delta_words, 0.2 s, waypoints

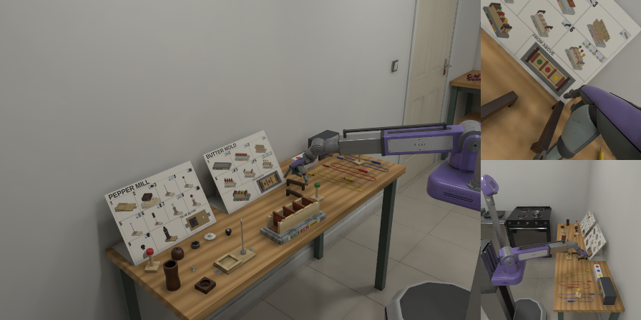R 236 959 1889, 0 100 0, -78 0 63, 70, tips 22 -13 121, 22 114 114, 5 30 93, -8 31 78, -18 32 71. Base. Camera 1865, -2 40 91, 100 5 0

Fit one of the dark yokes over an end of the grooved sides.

R down 12 open 1t500500500i500500500m500500497r500500500l500500500 B500500500
